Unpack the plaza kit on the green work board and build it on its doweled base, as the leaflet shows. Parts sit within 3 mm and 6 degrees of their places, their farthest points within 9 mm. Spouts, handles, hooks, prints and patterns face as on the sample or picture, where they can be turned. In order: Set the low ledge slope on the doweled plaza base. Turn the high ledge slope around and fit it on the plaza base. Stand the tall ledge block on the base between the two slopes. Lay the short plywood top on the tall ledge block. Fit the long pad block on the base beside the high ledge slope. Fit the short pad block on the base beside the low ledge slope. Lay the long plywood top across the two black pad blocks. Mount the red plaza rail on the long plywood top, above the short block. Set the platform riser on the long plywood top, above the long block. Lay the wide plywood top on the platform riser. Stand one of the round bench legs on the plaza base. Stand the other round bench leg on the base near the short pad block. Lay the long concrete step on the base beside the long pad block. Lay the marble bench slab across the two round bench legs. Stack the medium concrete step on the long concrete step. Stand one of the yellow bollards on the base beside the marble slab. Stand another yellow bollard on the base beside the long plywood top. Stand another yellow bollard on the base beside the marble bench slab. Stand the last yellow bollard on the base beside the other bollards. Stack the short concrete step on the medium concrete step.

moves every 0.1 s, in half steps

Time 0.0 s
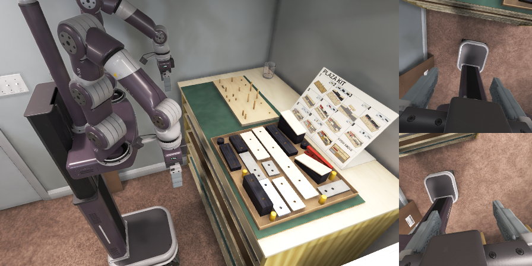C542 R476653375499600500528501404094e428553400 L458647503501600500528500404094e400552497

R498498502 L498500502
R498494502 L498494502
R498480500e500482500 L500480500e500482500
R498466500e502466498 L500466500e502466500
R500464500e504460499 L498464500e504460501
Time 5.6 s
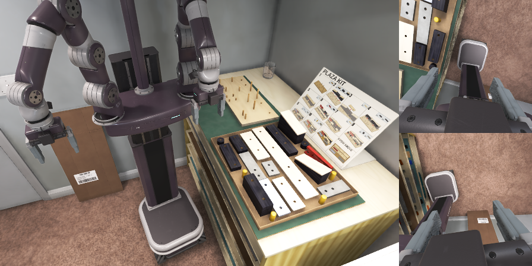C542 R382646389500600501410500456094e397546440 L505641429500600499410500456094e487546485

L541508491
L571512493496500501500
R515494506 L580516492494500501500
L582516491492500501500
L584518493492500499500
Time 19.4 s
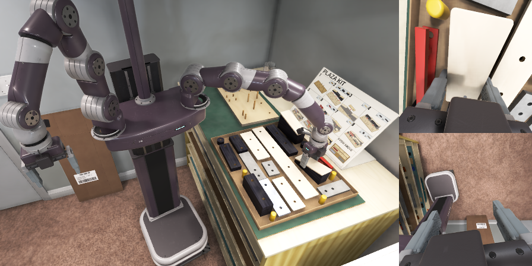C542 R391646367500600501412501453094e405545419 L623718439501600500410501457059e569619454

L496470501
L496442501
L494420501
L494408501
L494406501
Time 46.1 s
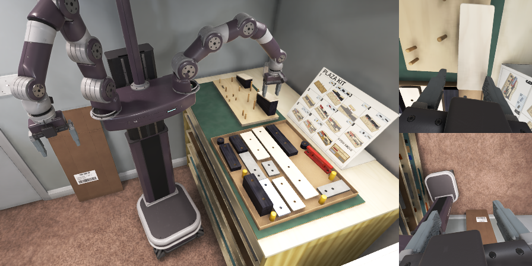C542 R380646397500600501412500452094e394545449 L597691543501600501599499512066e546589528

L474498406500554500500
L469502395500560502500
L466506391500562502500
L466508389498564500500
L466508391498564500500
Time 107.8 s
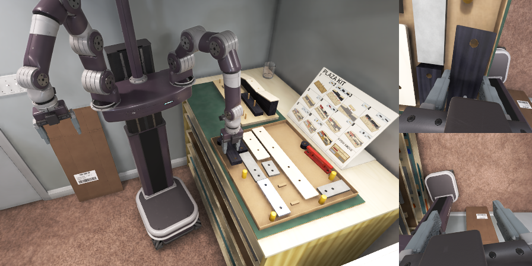C542 R375646413500600501412501452094e390546465 L533711456501600500404501472052e519588472

L500482500
hold
hold
hold
B499500500
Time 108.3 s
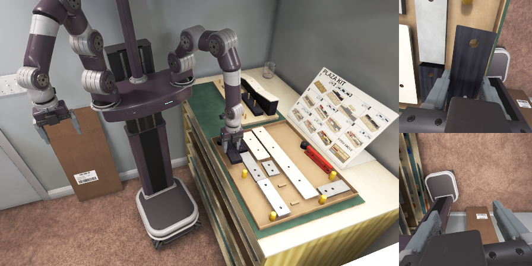C542 R375646412500600501412501452094e390546465 L533710456501600500404501472052e519587472

B491503500
B480507501
B474509501
B478507501
L501496508498500500500
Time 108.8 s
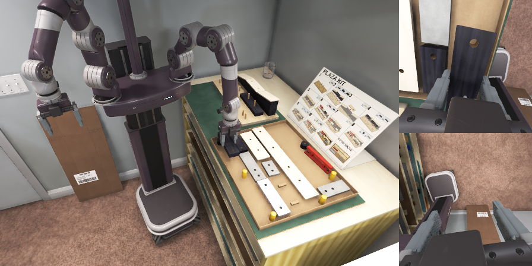C542 R373645424500600500412500452094e388546475 L531710468501600500404501472052e517586482

hold
L502504482
hold
hold
hold
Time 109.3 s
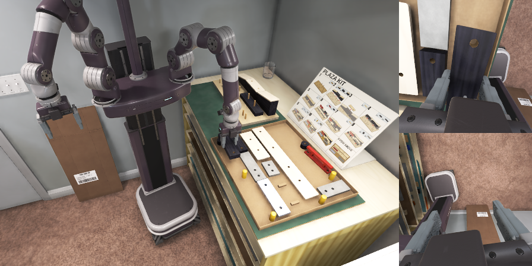C542 R374646420500600502412501452094e388546474 L532711465501600501404501472052e517587482

hold
hold
hold
hold
L505498509
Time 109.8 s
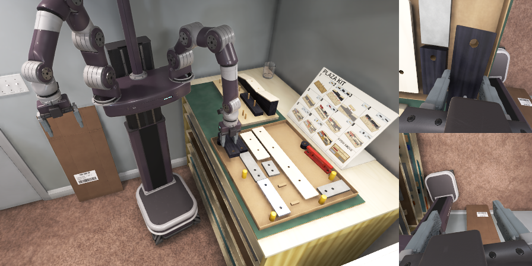C542 R374646422500600501412501452094e388546474 L532710466501600500404501472052e517586482

L510494530
L521490557
L532488579
L540488594
L543486602
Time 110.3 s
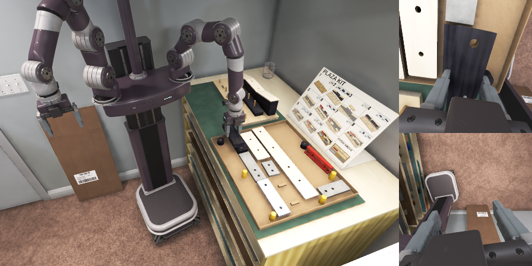C542 R374646422500600501412501452094e388546474 L540708484501600499404501472052e524584493

L543486604
L543486604
L541486606
L540484608
L538484608
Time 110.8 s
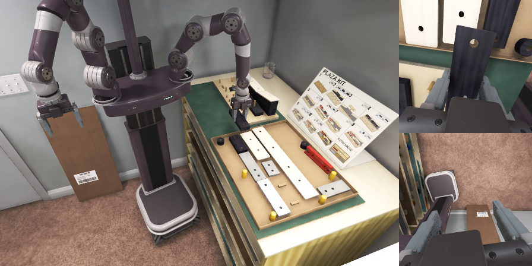C542 R374646422500600501412501452094e388546474 L551705512501600500404501472052e532580514

L536484610
L532484609
L530484611
L530482611
L528482611
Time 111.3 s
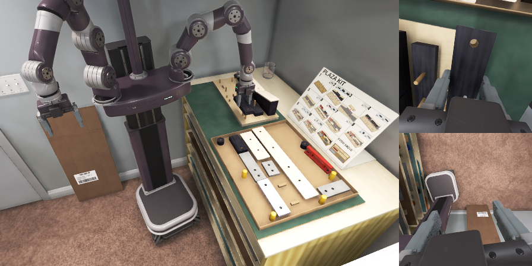C542 R374646422500600501412501452094e388546474 L560701540501600500404501472052e534579536

L526484610
L522484612
L517484613
L511486612
L506490612
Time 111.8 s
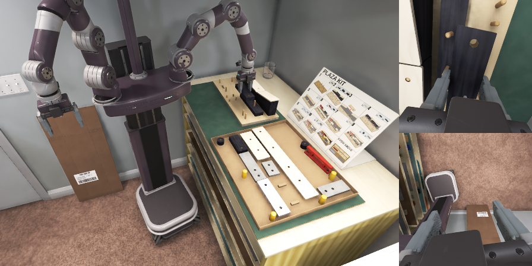C542 R374646422500600501412501452094e388546474 L565697570501600500404501472052e532580554

L499494613
L497496615
L493498614
L487500613
L483502611502498500500
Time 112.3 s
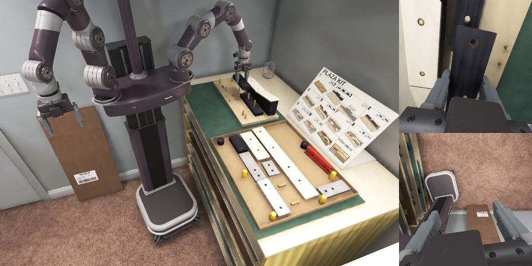C542 R374646422500600501412501452094e388546474 L563697600501600500404501472052e528586570

L482502607
L481502598
L483506581
L488510563
L491518539
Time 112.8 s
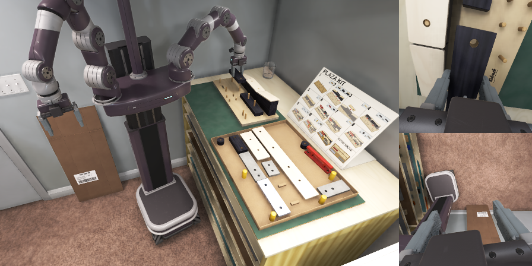C542 R374646423500600501412501452094e388546474 L559700622500600501404501471052e524595583

L495526520
L497530506
L498526500502500500500
L498514498
hold
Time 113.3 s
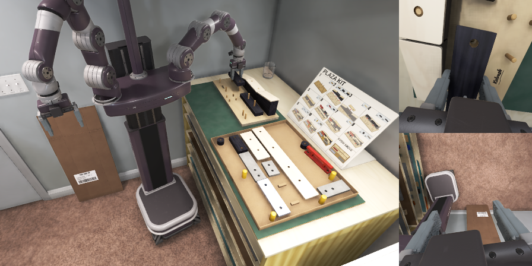C542 R374646423500600501412501452094e388546474 L559706623500600502404501471052e524601585

L498498498
hold
hold
L500502498
L500506498
L500506498
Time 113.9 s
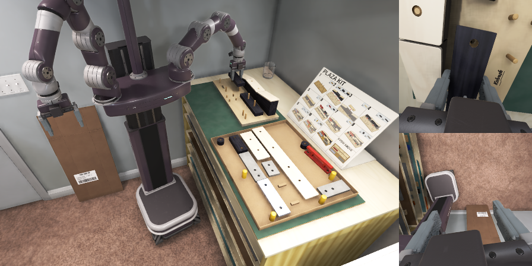C542 R374646423500600501412500452094e388546474 L559708624500600501404501471052e524602586

L498504498
L498506498
L498508498
L498508498
L500508498
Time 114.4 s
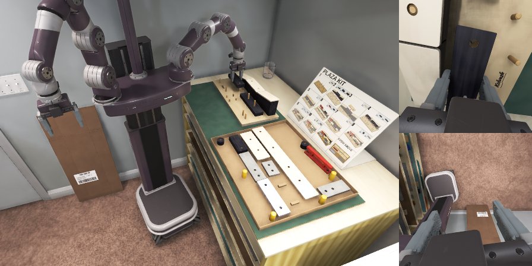C542 R374646423500600501412501452094e388546474 L559710624500600501404501471052e525604586

L500510498
L498510498500502498500
L498512498
L500514498
L500516498
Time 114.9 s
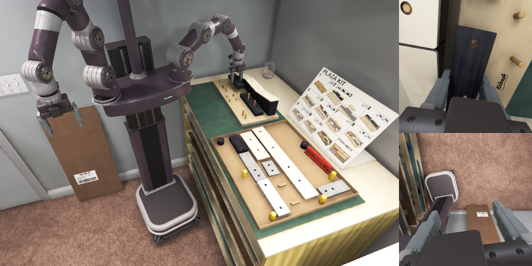C542 R374646422500600501412501452094e388546474 L559712624501600502404501472052e525606586

L500514498
L500514498
L500514498
L498514498
L498514498
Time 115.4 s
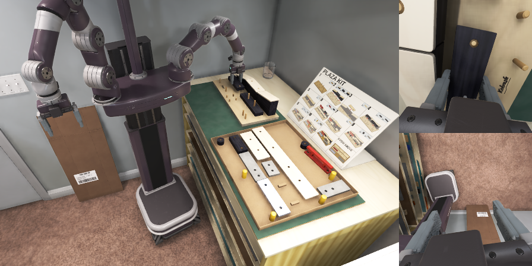C542 R374646422500600501412501452094e388546474 L559715624501600502404501472052e525609587

L500516498
L500516498
L500514498
L500514498
L500516498
